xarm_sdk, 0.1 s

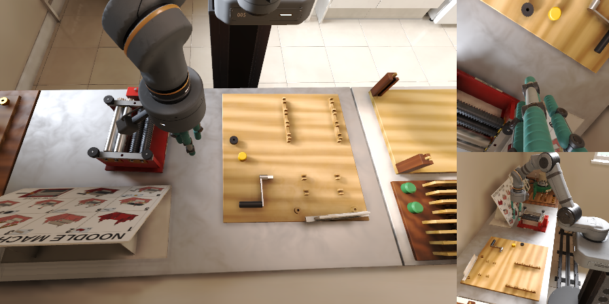R 546 -167 163, 0 0 -100, 31 95 0, 34. Base. Camera 764 -93 632, -37 3 -93, 3 100 2
arm.set_servo_cartesian([545.5, -167.4, 163.2, 179.7, 0.0, 162.2])
arm.set_gripper_position(226)
base.move(0.0, 0.0, 0.0)

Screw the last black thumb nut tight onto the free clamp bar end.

base.move(0.4, 55.3, 0.1)
